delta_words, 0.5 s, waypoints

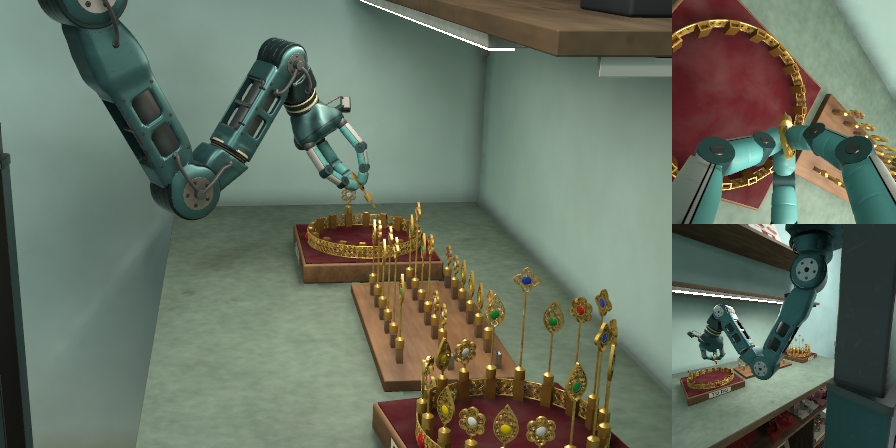R 37 385 1580, 59 79 -19, 18 -35 -92, 0, tips 0 -7 152, 9 5 152, -7 4 152. Base. Camera 534, 0 28 96, 100 -1 0

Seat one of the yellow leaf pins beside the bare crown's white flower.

R left 24 down 7 away 57 tipaway 13 cw 19 tipleft 14 close 1t502510494i482487487m513498494 B500500500
